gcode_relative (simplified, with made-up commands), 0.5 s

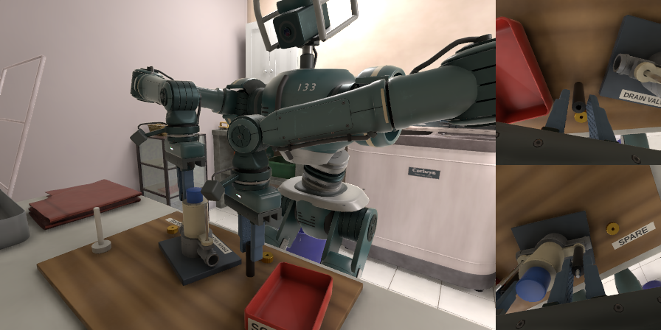R 412 -43 928, 0 1 -100, -21 -98 -1, 15. L 395 132 866, 0 0 -100, -22 -98 0, 25. Base. Camera 714 437 1125, -70 -68 -23, -70 72 0

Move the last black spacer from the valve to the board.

T1 G91 G1 X0.0 Y0.0 Z26.8 A0.0 B0.0 C0.0 S0.0
